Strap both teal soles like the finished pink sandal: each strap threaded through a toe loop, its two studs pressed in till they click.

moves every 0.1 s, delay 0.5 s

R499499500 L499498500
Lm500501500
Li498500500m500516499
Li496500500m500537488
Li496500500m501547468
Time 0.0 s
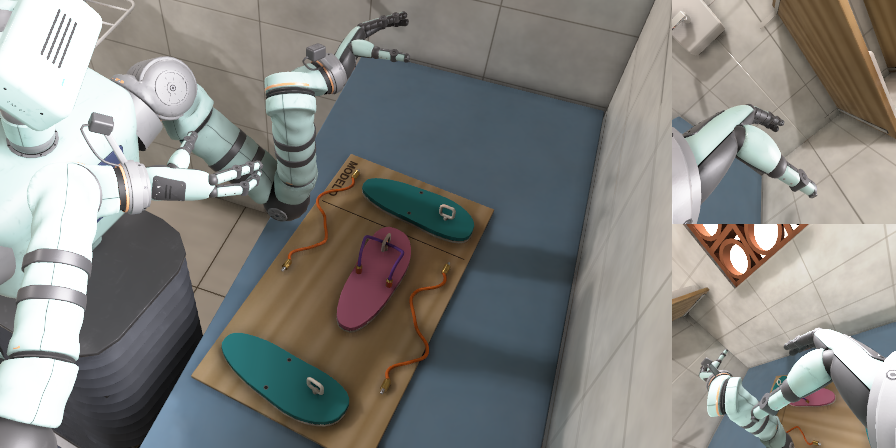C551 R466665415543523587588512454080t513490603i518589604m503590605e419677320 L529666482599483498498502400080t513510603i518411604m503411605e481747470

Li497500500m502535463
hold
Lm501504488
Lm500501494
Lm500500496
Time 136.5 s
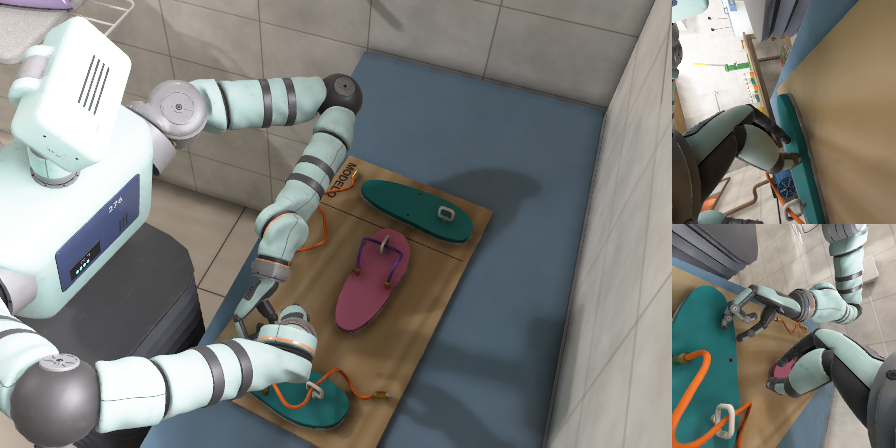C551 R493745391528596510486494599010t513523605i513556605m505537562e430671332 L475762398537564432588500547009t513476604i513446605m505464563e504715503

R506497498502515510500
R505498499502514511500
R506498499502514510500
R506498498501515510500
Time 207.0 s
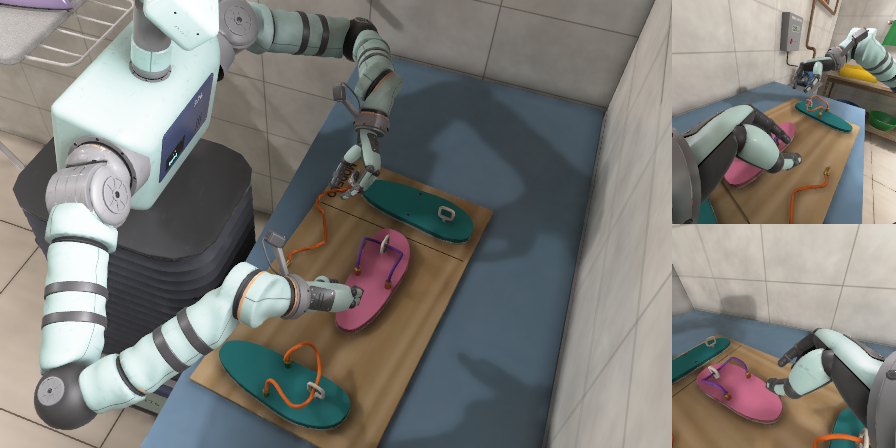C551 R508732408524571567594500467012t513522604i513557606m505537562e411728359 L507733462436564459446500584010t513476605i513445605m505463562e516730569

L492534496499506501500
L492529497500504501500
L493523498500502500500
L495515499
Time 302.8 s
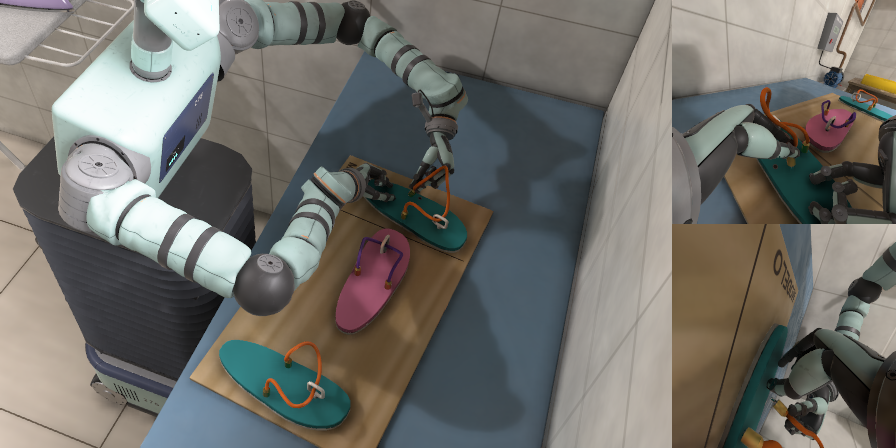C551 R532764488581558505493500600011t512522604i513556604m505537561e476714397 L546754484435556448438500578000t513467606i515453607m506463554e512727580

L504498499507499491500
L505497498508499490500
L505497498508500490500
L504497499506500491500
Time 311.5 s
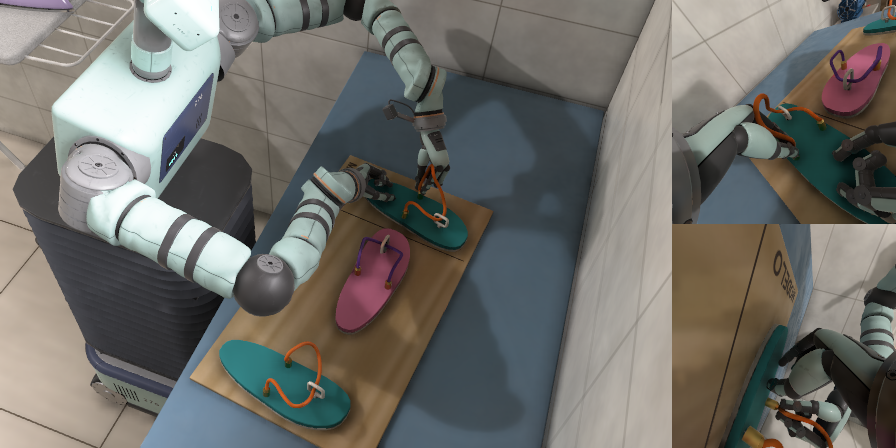C551 R532763488581558506493500600012t512522604i512557605m505537561e476714397 L548757486473594479438500578000t513467606i514452607m506463559e515712581

Lt502478492i504523491
Lt502478492m500500499
L499498500t502486495i503515494m500500501
L499499500t501501498i501501498m500500503
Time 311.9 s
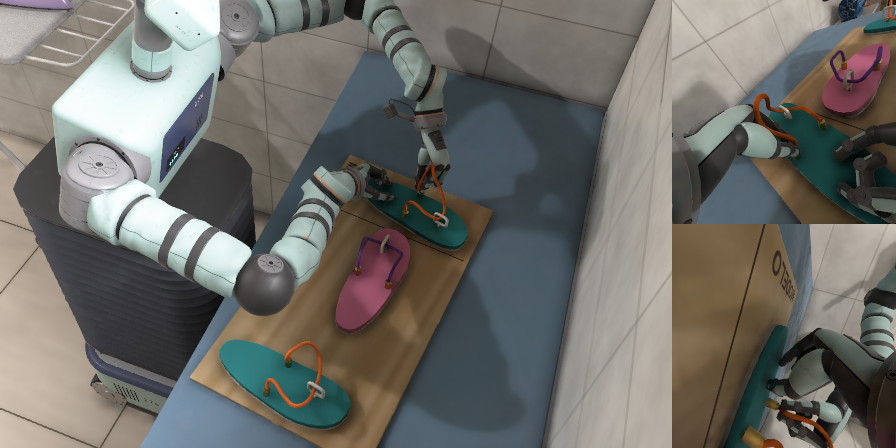C551 R532763489581558506493500600012t512522604i512557605m505537561e476714397 L548757486473594479438500578000t515467606i517453607m506463558e515712581

L498500499t500511498i499491499m500500505
L499499499t499513498i498490498
L501498502t500512499i499489499
L504498504t500506500i500495500
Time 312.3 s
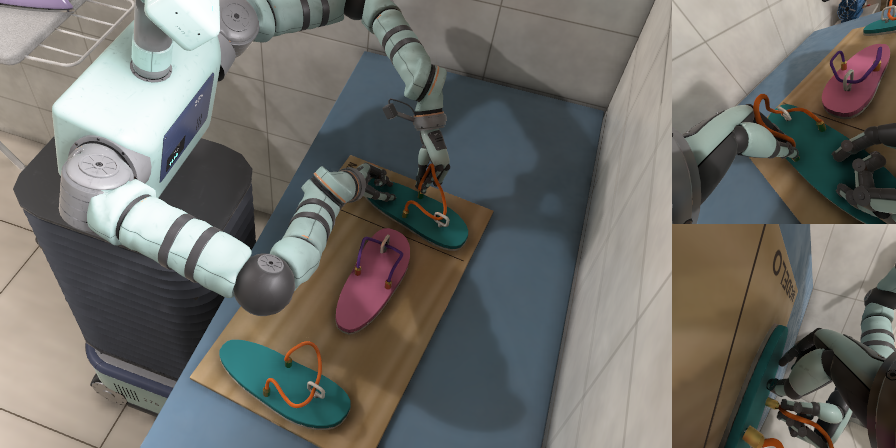C551 R532763489581558506493500600012t512522604i512558605m505537561e476714397 L548756486473594479438500578000t512467606i513453606m506463557e515712581

L509496507t500502500i500499500
L513494509
L516491511t500499500i500501500
L519487512t500503500i500497500
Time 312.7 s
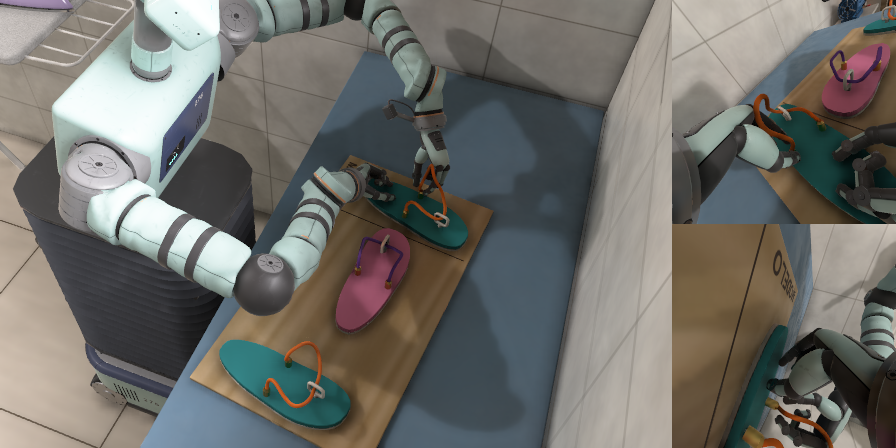C551 R532763488581558506493500600012t512522604i512558605m505537561e476714397 L548757486473594479438500578009t513476604i513445605m506463562e515712581

L522482511t500505500i500495500
R498497499 L524477510
R496491499 L524475507
R493483500 L522474504
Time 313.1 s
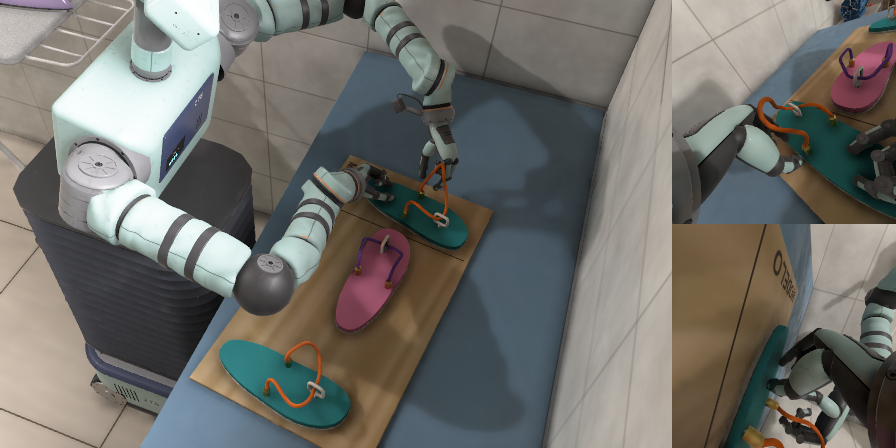C551 R532763488581558506493500600012t512522604i512558605m505537561e476714397 L553755490473594479438500578015t513480604i513442605m506463562e515711582

R490475500t500498500m500500502 L515479503
R487468499 L509486501
R485463499e498467496 L504492500
R484461499
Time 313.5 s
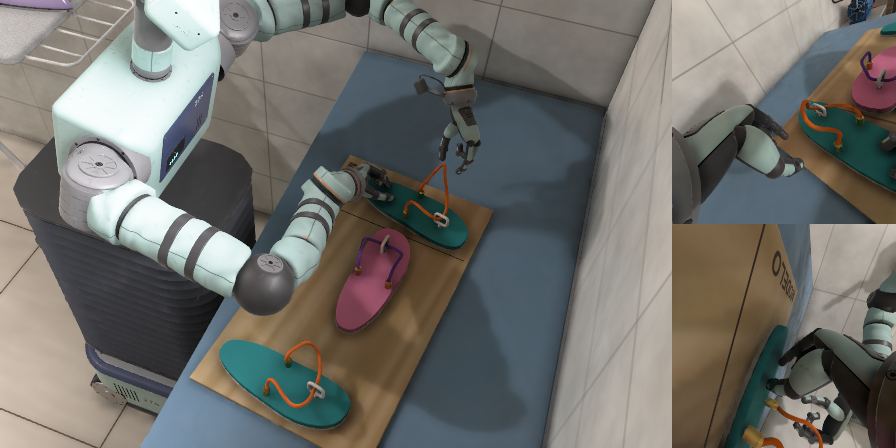C551 R532763488581558505493500600013t512522604i513558605m505537561e476714397 L564747495473594479438500578021t512484604i513437605m506463562e515709581

R483461499
R485464499
R489473499
R492482499
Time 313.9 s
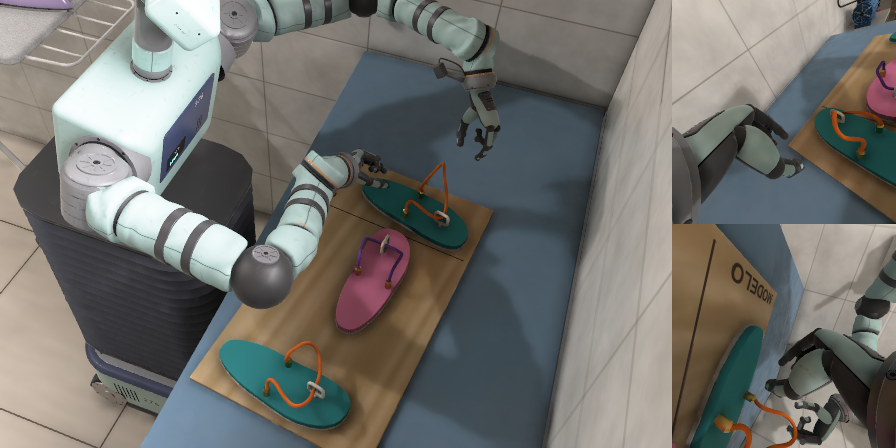C551 R528751488581558505493500600014t513520604i513558605m505536562e476706395 L571740496473594479438500578022t512484604i513437605m506463562e518706577

R496490499
R498496500
hold
hold
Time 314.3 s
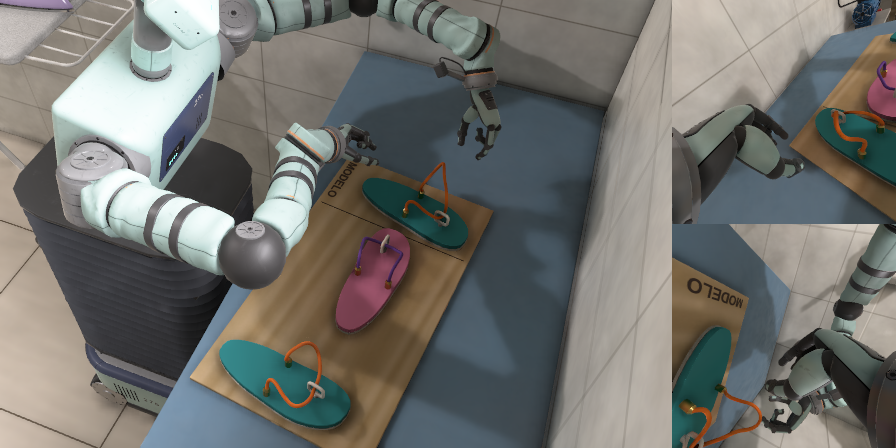C551 R521735488581558505493500600014t513520604i513558605m505536563e474691394 L571739496473594479438500578022t512484604i513437605m506463562e518706576

hold
hold
hold
L498498499
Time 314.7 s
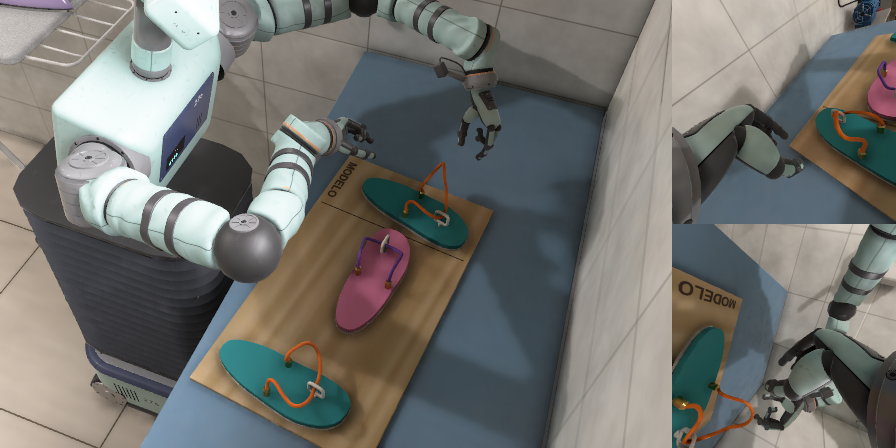C551 R520732488581558505493500600014t513520604i513558605m505536563e473686393 L571739496473594479438500578022t512484604i513437605m506463562e518706576

hold
hold
hold
hold
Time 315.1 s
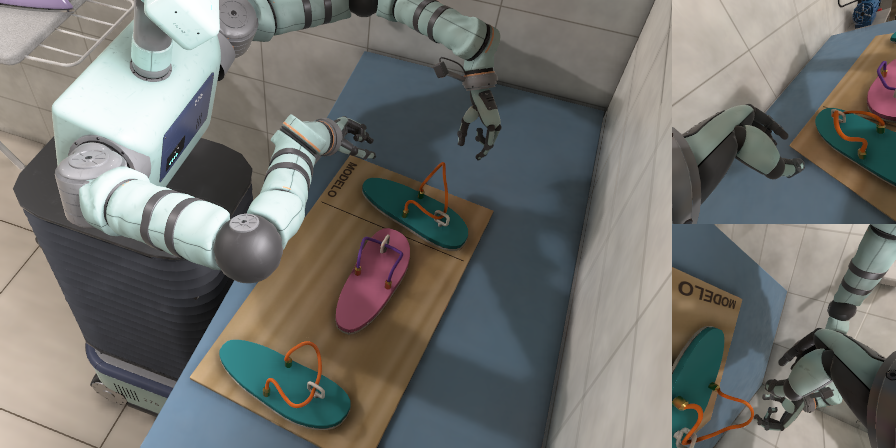C551 R520732488581558505493500600014t513520604i513558605m505536563e473686393 L571739496473594479438500578022t512484604i513437605m506463562e518706576

hold
hold
hold
hold
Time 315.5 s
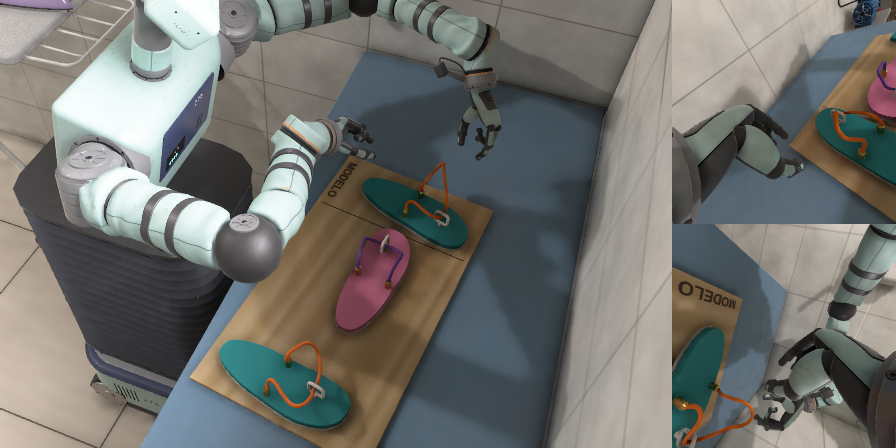C551 R520732488581559505493500600014t513520604i513558605m505536563e473686393 L571739496473594479438500578022t512484604i513437605m506463562e518706576

done
